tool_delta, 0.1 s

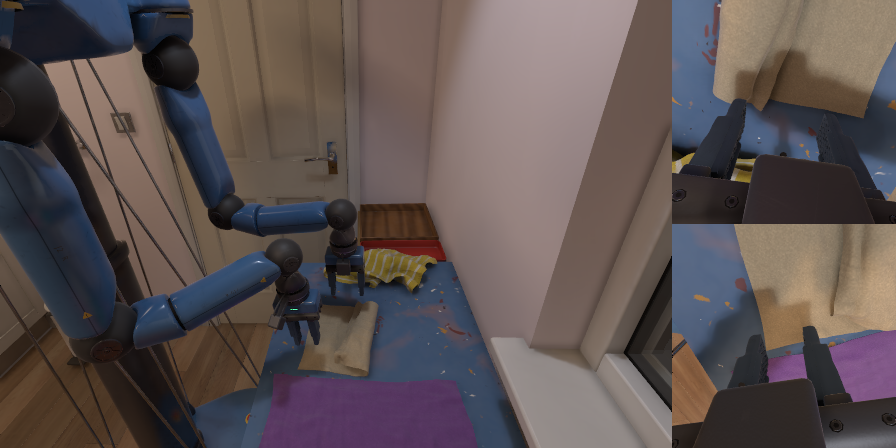R -95 614 579, 12 99 -1, 99 -12 -12, 34. L 2 605 733, 4 100 0, -99 4 13, 64. Base. Camera 1504, -2 48 87, 100 5 0

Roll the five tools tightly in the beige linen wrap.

R500498508503500500498 L504524507503500500498 B500500500
